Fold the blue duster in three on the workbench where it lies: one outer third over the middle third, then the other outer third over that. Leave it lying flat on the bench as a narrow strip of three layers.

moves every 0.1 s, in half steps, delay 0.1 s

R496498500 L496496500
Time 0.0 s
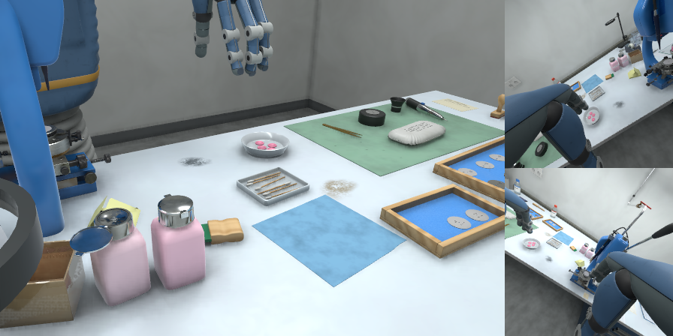C526 R388520446500600500554500416153t526483696i537667699m507668700r478668694e305370442 L483542475500600500446500584153t526517696i537333698m507332700r478331694e451373537

Li499500500m500503500
L498496500i496500500m500531498r500517502
Li493500499m501569477r500566490
Li492500499m503583440r502592454
Li494500499m503557434r504575417
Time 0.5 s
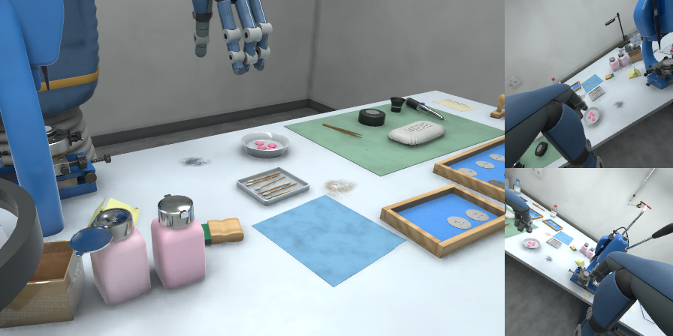C526 R388520446500600500554500416153t526483696i537667699m507668700r478668694e305370442 L483542475500600500446500584138t526517696i533334698m507373693r478362694e451373537

Li497500500m502523456r504532430
hold
Lm500502490r500499490
Lt500499500m501500493
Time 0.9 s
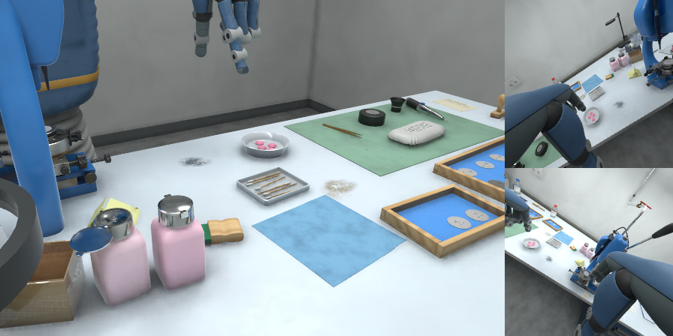C526 R388520446500600500554500416153t526483696i537667699m507668700r478668694e305370442 L483542475500600500446500584110t527518696i527333697m510430627r482436609e451373537

L503498488t500491502i500508502r500500499
L512500466t500485502i500511502
L523504439500498498500t500487501i500511501
R498498500 L533506418i499513500
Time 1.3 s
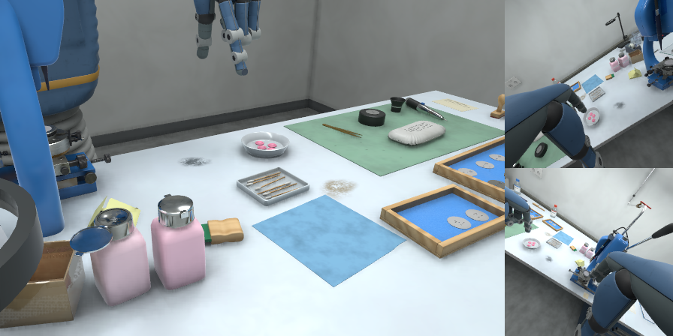C526 R388520446500600500554500416153t526483696i537667699m507668700r478668694e305370442 L484542473500600500446500584098t526510698i527342700m511430620r482435606e451374536

L537506405498496498500i499512500
L541504401t500500498i500512500
L543504400496496496500t500496498i500512500
L541504401496496496500t500490500i500512500
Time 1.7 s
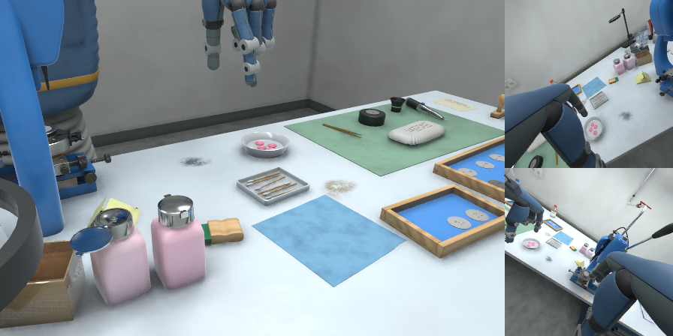C526 R388520446500600500554500416153t526483696i537667699m507668700r478668694e305370442 L491544457499600501444499583081t527501698i526358700m511430620r482435607e452379525

L541506401t500488500i500512500
L541506401496496496500t500488500i500512497
L543506400t500489500i502512490
L541504401493496495500t500489500i504512481
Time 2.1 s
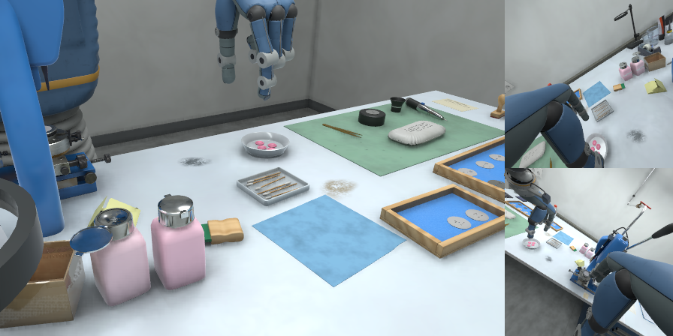C526 R388520446500600500554500416153t526483696i537667699m507668700r478668694e305369443 L500546438499600500442499582060t527488698i526375699m511430620r482435607e452386514

L541504401t500490500i504510483
L541504401493496495500t500490495i501503491
L541506401t501490490i500503498
L541506401495496495500t502489483i500503499
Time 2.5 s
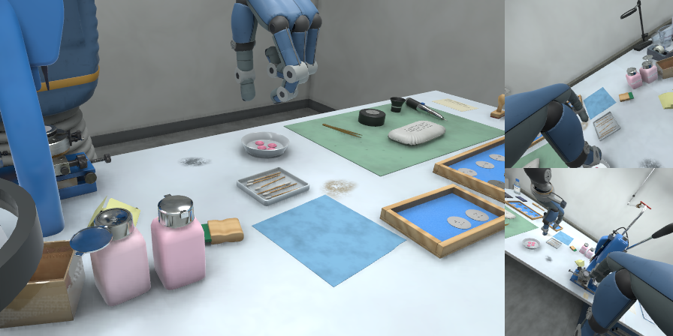C526 R388520446500600500554500416153t526483696i537667699m507668700r478668694e305369443 L508548420500600499441501581039t527475697i531389679m511430620r482435607e453394504

L543506400495496495500t502488483
L541506401t501492495i501503499m500500499
L538504409493496495500t499496504i501508498m500500496r500500496
L531502424t500502500i500500501m499500500r499500500
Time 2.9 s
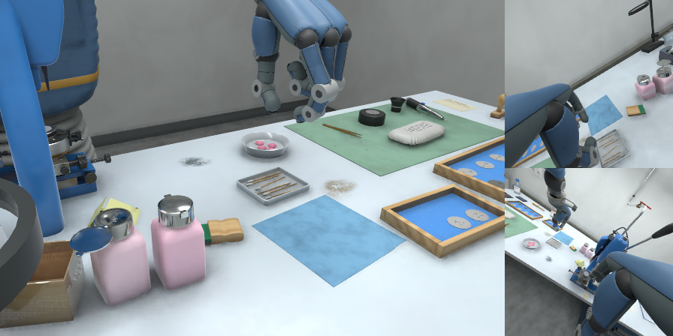C526 R388520446500600500554500416153t526483696i537667699m507668700r478668694e306369443 L516550401501600499439501579023t529460679i531392678m511430620r482435607e453406494

L520500449t500500494i499497501m500500502r500500501
Lt501499493
Lt500499498i500503499m500500499r500500499
Lt501493498i502509497m500501495r500500496
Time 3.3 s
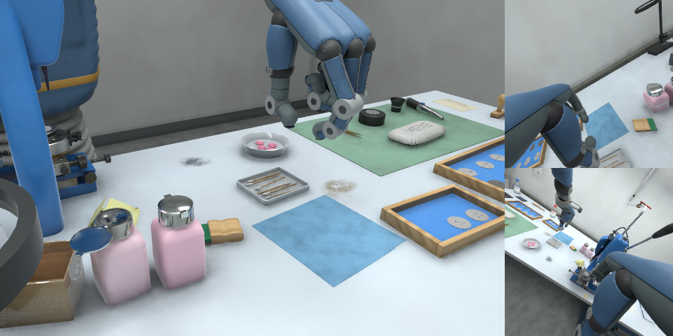C526 R388520446500600500554500416153t526483696i537667699m507668700r478668694e305369443 L521551390502600498438503579022t529459677i531392678m511430620r482435606e454413488

L498496502t500499500i500499500m499500500r500500501
Lm500500502r500500502
L501514492502500502500
L504538483504500504500
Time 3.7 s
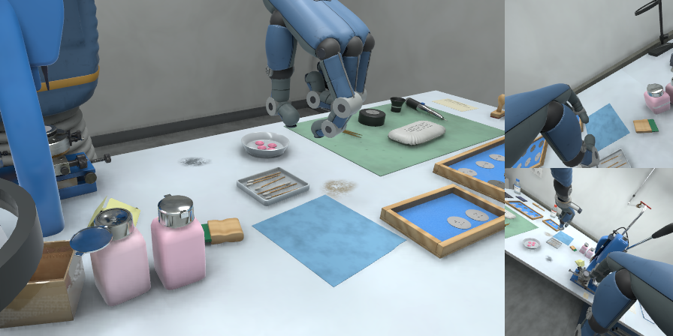C526 R388520446500600500554500416153t526483696i537667699m507668700r478668694e305369443 L521551390503600496438505578019t530457676i531393678m510430619r482435606e453413488

L505562473507500505500
L505572471509500505500
L504572469507500505500
L504570469507500505500
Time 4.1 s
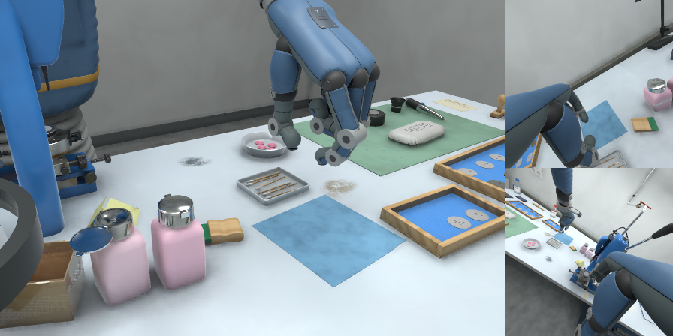C526 R388520446500600500554500416153t526483696i537667699m507668700r478668694e305369443 L522561386499600501438498579020t529458676i531392678m511430619r481435606e456424484

L505566475504500504500
L504564483502500502500
L503552492500500500500
L500538498
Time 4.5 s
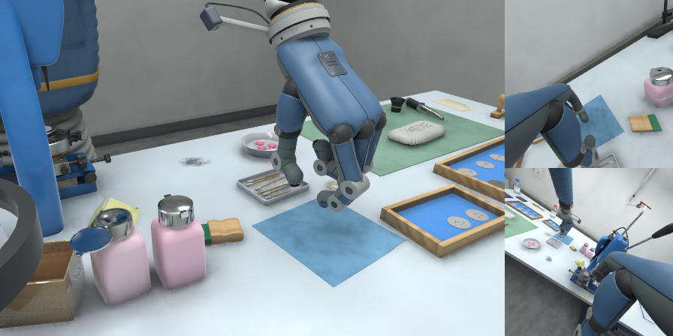C526 R388520446500600500554500416153t526483696i537667699m507668700r478668694e305369443 L523574382495600507439491578020t529458676i531392678m511430619r481435606e459440479

L500522500
L498514502
L496510502
L496510502
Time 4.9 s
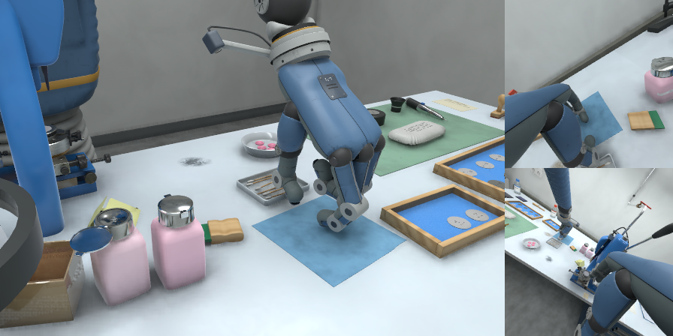C526 R388520446500600500554500416153t526483696i537667699m507668700r478668694e305369443 L523580381495600506439492579020t529458676i531392678m511430619r481435606e460446479

L498506500
hold
hold
L496496502
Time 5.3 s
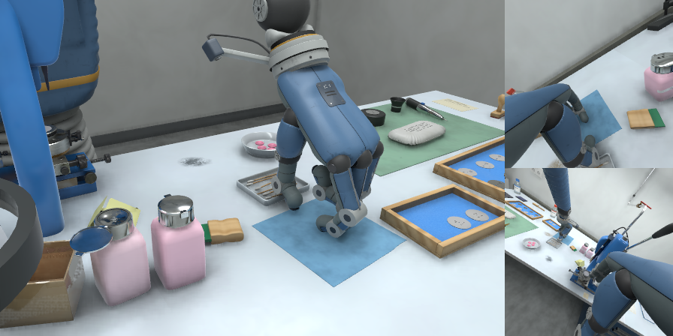C526 R388520446500600500554500416153t526483696i537667699m507668700r478668694e305369443 L523582381495600506439492578020t529458676i531392678m511430619r481435606e460448478

hold
hold
hold
L496494502
L494492503
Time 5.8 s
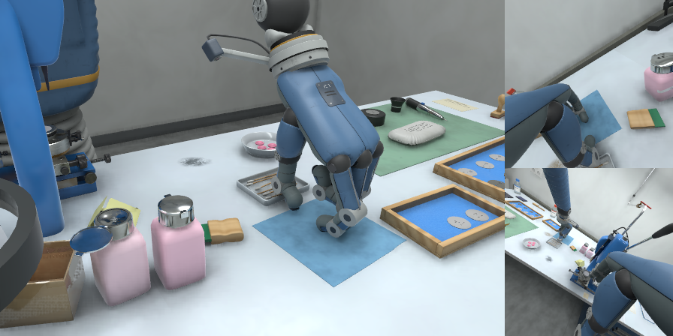C526 R388520446500600500554500416153t526483696i537667699m507668700r478668694e305369443 L523582381495600506439492578020t529458676i531392678m511430619r481435606e460447478

hold
hold
L496494502
hold
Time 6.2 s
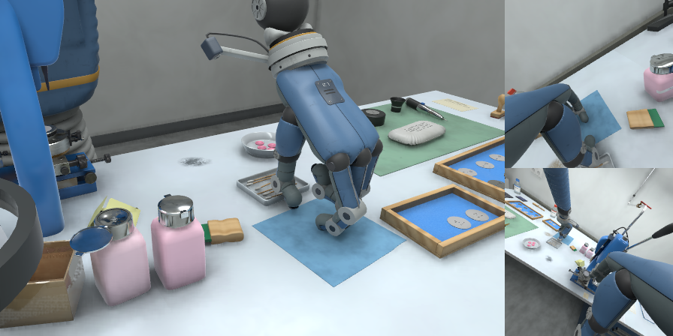C526 R388520446500600500554500416153t526483696i537667699m507668700r478668694e305369443 L523582381495600506439492578020t529458676i531392678m511430619r481435606e460447478

hold
L500496498
L503496494
L507496489
L509496489498500496500
L507498491493500493500
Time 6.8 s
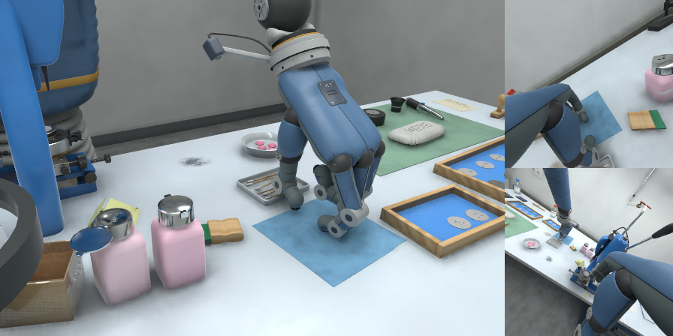C526 R388520446500600500554500416153t526483696i537667699m507668700r478668694e305369443 L524582380495600506439492578020t529458676i531392678m511430619r481435606e460448478

L503500494489500489500
L500502496485500490500
L500500496487500489500
L498498498491500493500
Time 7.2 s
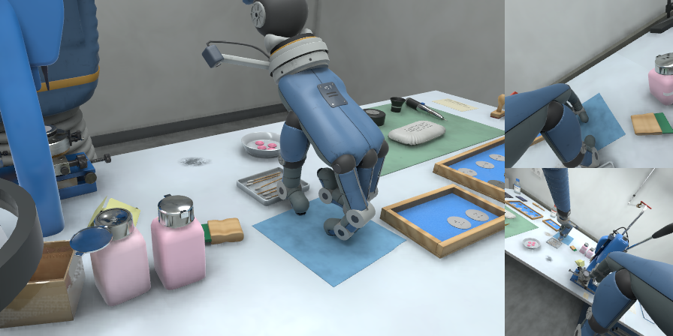C526 R388520446500600500554500416153t526483696i537667699m507668700r478668694e305369443 L526582378500600500438500579020t529458676i531392678m511430619r481435606e459448478

L498496498
hold
hold
L496490502
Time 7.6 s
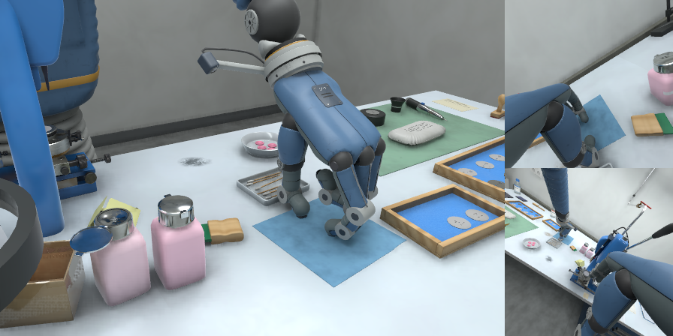C526 R388520446500600500554500416153t526483696i537667699m507668700r478668694e305369443 L526583377503600496438505579020t529458676i531392678m511430619r481435606e458447477

L495486505
L491484509
L487488514502500502500
L487496514
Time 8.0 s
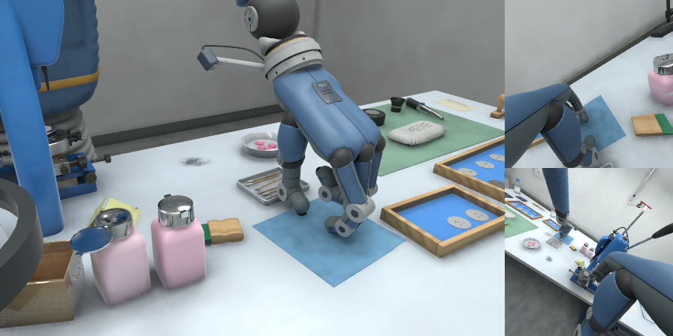C526 R388520446500600500554500416153t526483696i537667699m507668700r478668694e305369443 L526581378503600496438505579020t529458676i531392678m511430619r481435606e458444478

L491500509
L495504505
L496506502
L496504502
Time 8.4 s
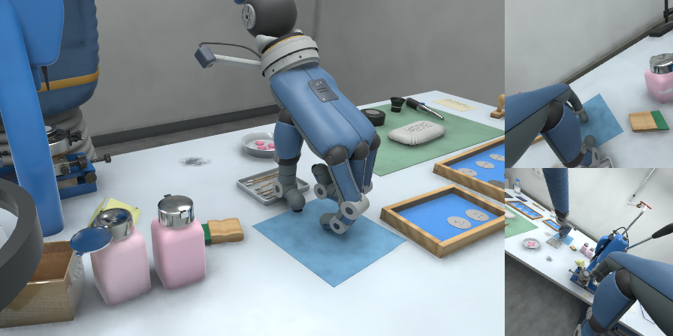C526 R388520446500600500554500416153t526483696i537667699m507668700r478668694e305369443 L524582380502600497438503579020t529458676i531392678m511430619r481435606e458444478

hold
hold
hold
L500488498
L503478494498500498500t500501499
